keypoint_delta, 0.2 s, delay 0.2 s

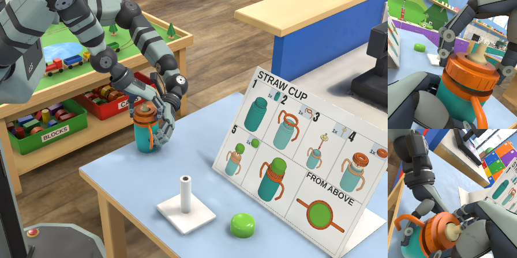R -131 786 1207, 0 100 1, 100 0 4, 59, tips 12 3 105, 17 75 105, 3 75 105, -10 70 102. L -134 853 1207, -76 38 -52, -56 0 83, 61, tips 12 -3 105, 18 -76 105, 3 -77 105, -10 -77 102. Base. Camera 902, 0 57 82, 100 0 0

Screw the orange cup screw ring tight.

R498502506535500545470499449t505521499i500488500m500493500r500500500 L500500501508501487492501511t500480499i499508501m500504500r501504500 B500500500
